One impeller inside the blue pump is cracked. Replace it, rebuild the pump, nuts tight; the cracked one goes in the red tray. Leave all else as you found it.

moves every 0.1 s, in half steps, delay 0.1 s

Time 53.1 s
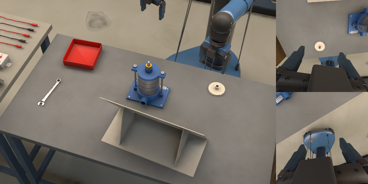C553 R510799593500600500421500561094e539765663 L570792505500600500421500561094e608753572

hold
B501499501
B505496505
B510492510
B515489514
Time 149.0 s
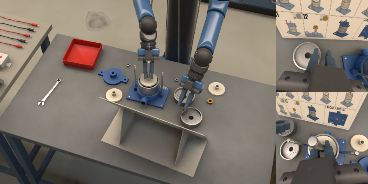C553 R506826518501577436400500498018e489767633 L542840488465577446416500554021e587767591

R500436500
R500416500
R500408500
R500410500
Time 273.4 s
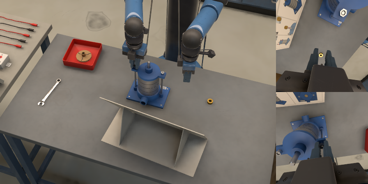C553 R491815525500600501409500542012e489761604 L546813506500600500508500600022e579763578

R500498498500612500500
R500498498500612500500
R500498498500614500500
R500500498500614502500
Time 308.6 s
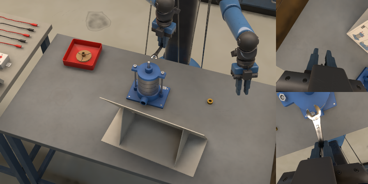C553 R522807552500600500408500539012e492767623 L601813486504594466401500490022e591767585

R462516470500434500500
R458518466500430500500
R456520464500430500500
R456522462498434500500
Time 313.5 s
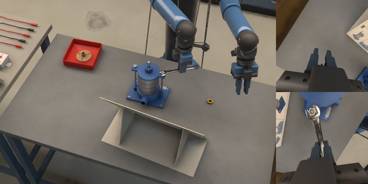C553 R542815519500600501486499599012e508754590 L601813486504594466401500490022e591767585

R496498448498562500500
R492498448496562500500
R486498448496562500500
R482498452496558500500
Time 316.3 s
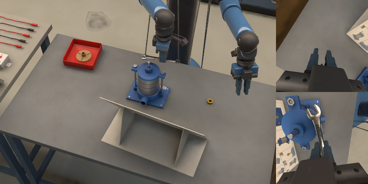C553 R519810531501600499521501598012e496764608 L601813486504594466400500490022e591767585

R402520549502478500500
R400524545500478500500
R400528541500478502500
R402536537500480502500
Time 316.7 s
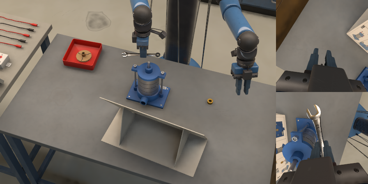C553 R494815543501600500501500600012e488767623 L601813486504594466400500490022e591767585

R406544531500482502500
R416556521500484502500
R426564511500486502500
R452558500500490502500
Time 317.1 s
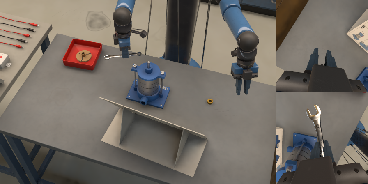C553 R477824548501600500489500599012e487768628 L601813486504594466400500490022e591767585

R476542492
R492522492500498502500
hold
R500498500
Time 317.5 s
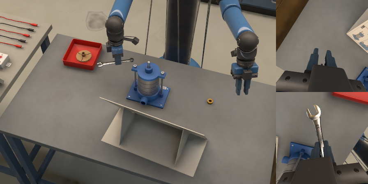C553 R470834548500600500484500599012e486768626 L601813486504594466401500490022e591767585

R500498502
L498500502500500500520
L490512510500504500500
L478528520502508500500
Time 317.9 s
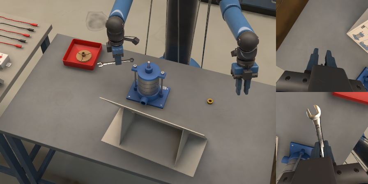C553 R470834548500600500484500599012e486768626 L601813486504594466401500490022e591767585

L462550534506516502500
L450566546508526502500
L444574552510532500500
L442576552510534498500
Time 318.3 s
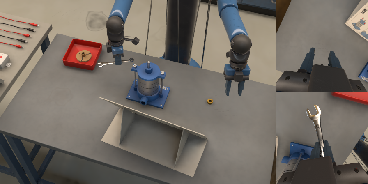C553 R470834548500600500484500599012e486768626 L592825495498596471400500506042e590768592

L442576552510532498500
L446572552510528498500
L460554538506520500500
L474534526504512500500
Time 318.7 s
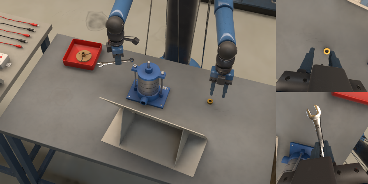C553 R470834548500600500484500599012e486768626 L580842506494598479404501528042e589768596

L488516514
L496504504
hold
hold
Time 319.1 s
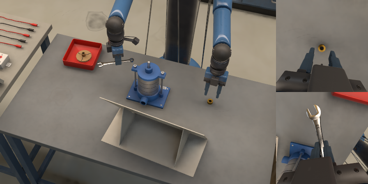C553 R470834548500600500484500599012e486768626 L577845508494598480405500532042e589768597

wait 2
L500512498
L500528496
L498544494
L498550494500500502500
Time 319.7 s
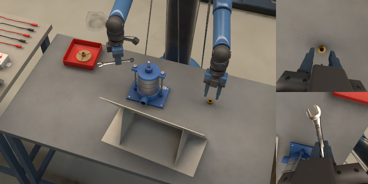C553 R470834548500600500484500599012e486768626 L577848508494598480405500532042e589768595

L498538496
L500524498
hold
hold
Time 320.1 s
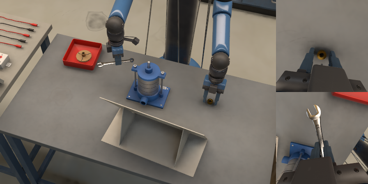C553 R470834548500600500484500599012e486768626 L577857506493598480405499532042e589768591

hold
L500500500500500500460
L500500500500500500460
L500500500500500500460
hold
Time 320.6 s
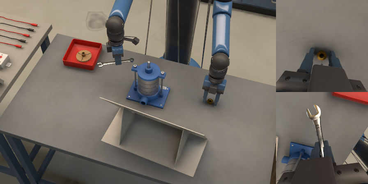C553 R470834548500600500484500599012e486768626 L577857506493598480405499532042e589768591

hold
L500500500500500500469
hold
hold
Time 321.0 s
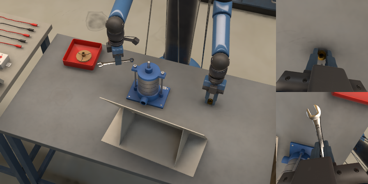C553 R470834548500600500484500599012e486768626 L577857506493598480405499532024e589768591

hold
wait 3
L498484502500502500500
L492468502
L472450504500504500500
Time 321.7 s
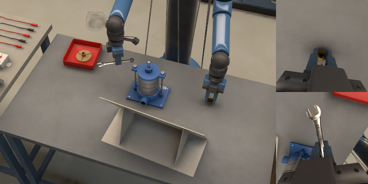C553 R470834548500600500484500599012e486768626 L576855507493598480405499532024e589768592

L450434508500506500500
L436426512500508500500
L428424513500510500500
L424426513502512500500
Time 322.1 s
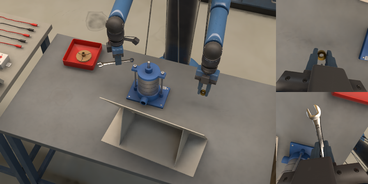C553 R470834548500600500484500599012e486768626 L565840509492598480407500537024e589768596

L422428513502512502500
L422430513500512502500
L422430513500514500500
L420430513502514500500
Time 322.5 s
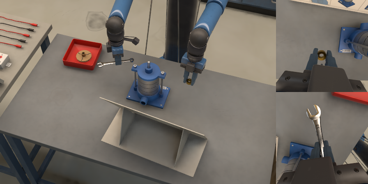C553 R470834548500600500484500599012e486768626 L546822512490598481412500547024e587768595

L418432515502514502500
L416434515500514502500
L416436513500514500500
L414438513502512500500
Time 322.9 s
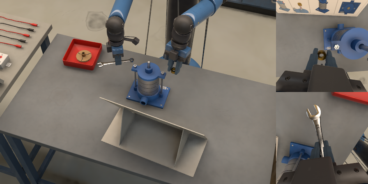C553 R470834548500600500484500599012e486768626 L527808515488598482417500556024e581767588

L414440515502512502500
L414450515500510502500
L422464513500506500500
L446488510500504500500
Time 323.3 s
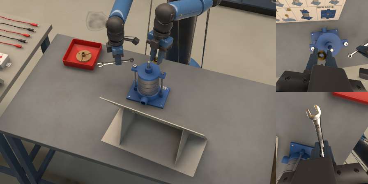C553 R470834548500600500484500599012e486768626 L511798518487598483421500561024e573765583

L472508506
L490510502500502502500
hold
hold
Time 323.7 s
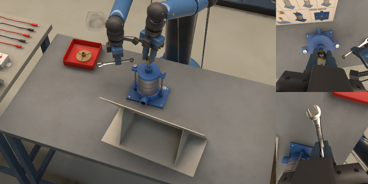C553 R470834548500600500484500599012e486768626 L505798519486598484422499562024e569764581

hold
L500512500
L500524502
L500534502
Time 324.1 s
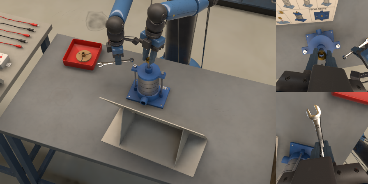C553 R470834548500600500484500599012e486768626 L505801519486598484422499562024e570764581

L500538500
L500534500
L500522500
L500510502
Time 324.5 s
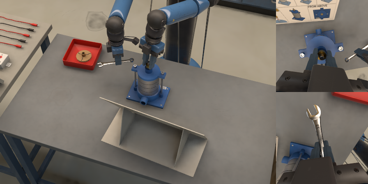C553 R470834548500600500484500599012e486768626 L505808519486598484422499562024e571764582

L502502502
hold
L500500500
L500500500500500500518
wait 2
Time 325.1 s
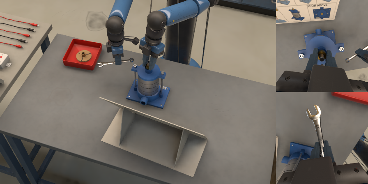C553 R470834548500600500484500599012e486768626 L505809519486598484422499562024e571764582

hold
hold
hold
R498498500 L500496500
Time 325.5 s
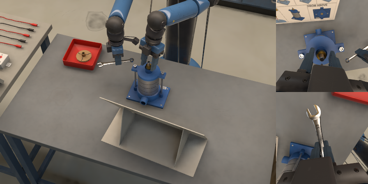C553 R470834548500600500484500599012e486768626 L505809519486598484422499562042e571764582

R486492496500498500500 L500484500
R472484490500494500500 L502470502
R448474484500486500500 L506464506
R428464479500480500500 L512464514
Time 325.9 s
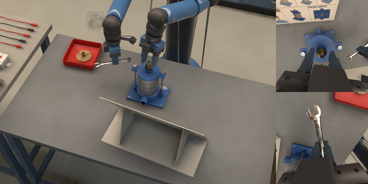C553 R464830546501600500479500598012e484767623 L506803519486598484422499562042e571764582

R416458475500476500500 L528458530
R414458475500472502500 L546452546
R414458475500468502500 L554450554
R416456475500466502500 L554450554
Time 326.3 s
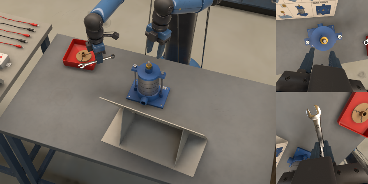C553 R444821540501600500458500591012e478765613 L514793528486598484422499562042e577766588

R420458477500466502500 L542462542
R422460477500466500500 L526476526
R422462477500466500500 L512490512
R420462475500466500500
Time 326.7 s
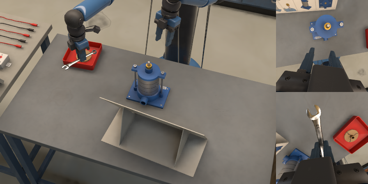C553 R427812535501600500436501577012e468760603 L521787535486598484422499562042e581767592

R418460475500466502500
R416458475500466502500
R416456475500468500500
R416456475500470500500
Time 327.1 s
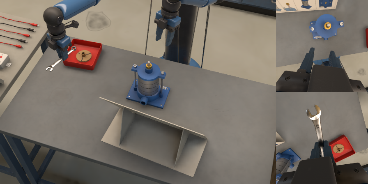C553 R410805530501600500420500560012e459754595 L521787535486598484422499562042e581767592

R416458475500472502500
R422460477500478502500
R442468482500486500500
R464480488498492500500
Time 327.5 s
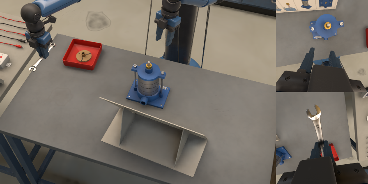C553 R392796524501600501410500544012e446742585 L521787535486598484422499562042e581767592

R482490494498496502500
R496494500
hold
hold
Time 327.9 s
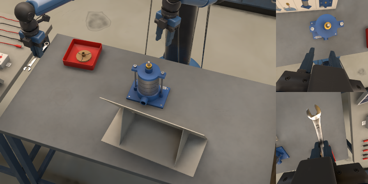C553 R389794523500600500409500541012e442737583 L521787535486598484422499562042e581767592

hold
hold
R500500500
R500500498 L498498500
hold
